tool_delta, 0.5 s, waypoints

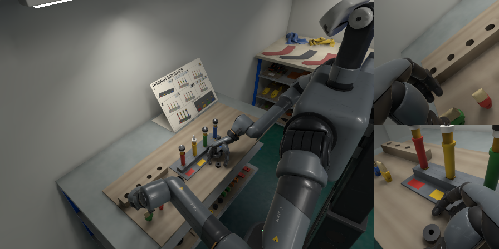R 97 852 762, -12 74 -66, -93 14 33, 36, tips 17 11 123, 27 81 124, 6 45 71, -13 41 63. L -198 780 495, 0 100 1, 75 1 -66, 34, tips 17 -22 123, 26 -72 125, 6 -72 124, -13 -41 66. Camera 875, -4 63 78, 100 6 0

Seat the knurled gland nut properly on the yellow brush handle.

R497501502500499501499t500502500i500503501m500499504r500499506 L500499500500500500499t500499500i500500500m500500500r500500500
